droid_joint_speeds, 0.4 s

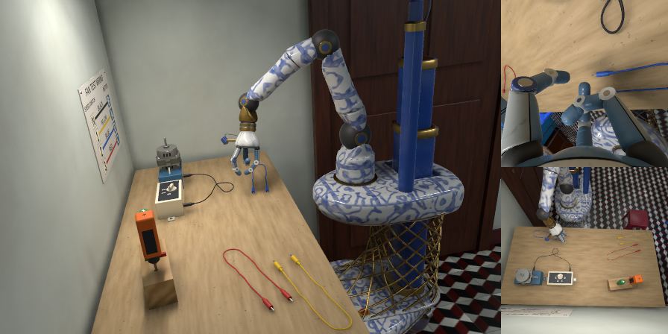R joints -1 12 -18 119 33 50 111, 465 -12 84, 18 33 -93, -82 -47 -32, 20, tips 0 -33 141, -18 -10 95, 1 0 140. Torso joints 413. Base. Camera 600 1304 664, -11 -92 -39, -98 16 -10

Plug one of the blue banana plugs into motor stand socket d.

[0.12, 0.24, -0.15, -0.09, 0.21, 0.43, 0.78, 0.85, 0.000, 0.000, 0.000, 0.000, 0.000, 0.000, 0.000, 0.000, 0.000, 0.000, 0.000, 0.000, 0.000]
